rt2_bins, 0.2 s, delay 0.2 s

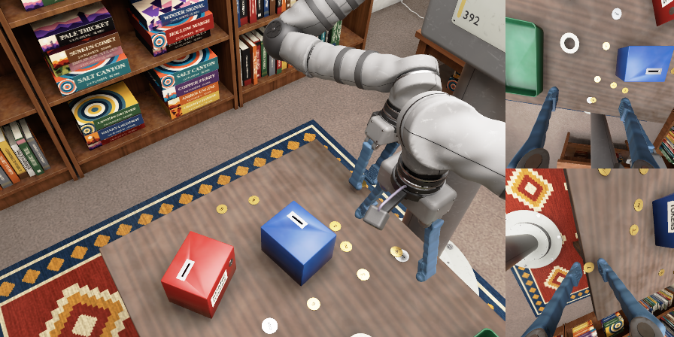R 321 -33 18, 31 0 -95, 95 -2 31, 33. L 464 162 159, 0 0 -100, 0 -100 0, 124. Camera 846 367 790, -33 -56 -76, -84 54 -3

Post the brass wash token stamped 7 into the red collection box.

0 132 128 128 127 128 128 187 128 128 128 128 128 128 0
